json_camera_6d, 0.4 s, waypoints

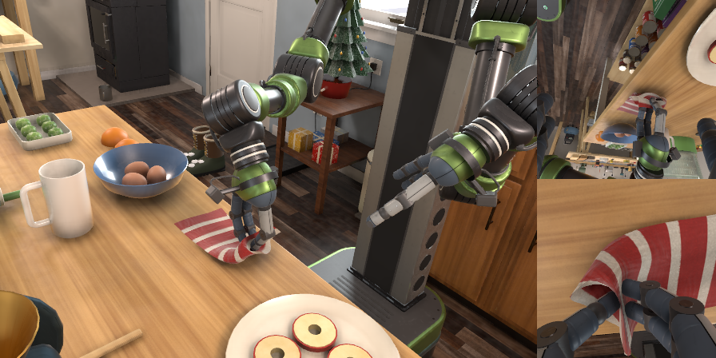R -31 107 804, -6 87 49, -61 -42 67, 0, tips 0 -13 146, 12 3 147, -12 4 147. L 194 28 704, -59 48 65, -52 40 -76, 126, tips 0 75 145, 12 -74 147, -12 -74 147. Camera 532, 6 -87 -50
{"right": {"position": [-0.031, 0.107, 0.804], "rotation": [-0.789, 0.261, -0.556, -0.611, -0.423, 0.669], "gripper": 0.000, "thumb": [0.000, -0.013, 0.146], "index": [0.012, 0.003, 0.147], "middle": [-0.012, 0.004, 0.147]}, "left": {"position": [0.194, 0.028, 0.704], "rotation": [0.619, 0.785, -0.013, -0.518, 0.397, -0.758], "gripper": 0.126, "thumb": [0.000, 0.075, 0.145], "index": [0.012, -0.074, 0.147], "middle": [-0.012, -0.074, 0.147]}}

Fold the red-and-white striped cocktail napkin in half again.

{"right": {"position": [-0.054, 0.057, 0.814], "rotation": [-0.790, 0.267, -0.552, -0.612, -0.269, 0.744], "gripper": 0.000, "thumb": [0.000, 0.018, 0.127], "index": [0.012, -0.021, 0.133], "middle": [-0.012, -0.018, 0.133]}, "left": {"position": [0.194, 0.028, 0.704], "rotation": [0.619, 0.785, -0.013, -0.518, 0.397, -0.758], "gripper": 0.126, "thumb": [0.000, 0.075, 0.145], "index": [0.012, -0.074, 0.147], "middle": [-0.012, -0.074, 0.147]}}
